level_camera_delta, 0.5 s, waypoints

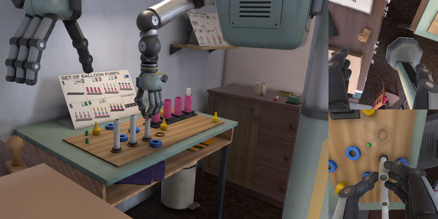R -46 286 1001, 0 100 0, 79 0 -61, 15, tips 0 -16 144, 23 10 145, 0 16 147, -23 8 145. L -185 75 518, 0 100 0, 47 0 88, 126, tips 0 76 145, 23 -74 147, 0 -74 147, -23 -74 147. Base. Camera 398, 1 26 96, 100 -5 0

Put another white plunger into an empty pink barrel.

R510440524499505500485t500507497i500500500m500490497r500500500 L500500500 B500500500
